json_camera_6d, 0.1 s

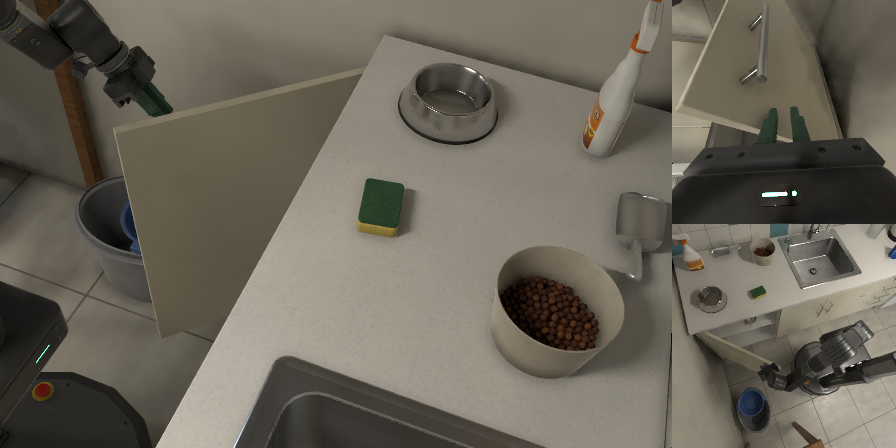R -332 -214 1388, 50 61 61, 13 -75 64, 18. Camera 1804, 7 -64 -76
{"arm": {"position": [-0.332, -0.214, 1.388], "rotation": [-0.854, 0.243, 0.460, 0.132, -0.754, 0.643], "gripper": 0.018}}

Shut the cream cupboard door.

{"arm": {"position": [-0.310, -0.179, 1.360], "rotation": [-0.845, 0.235, 0.480, 0.157, -0.750, 0.643], "gripper": 0.018}}
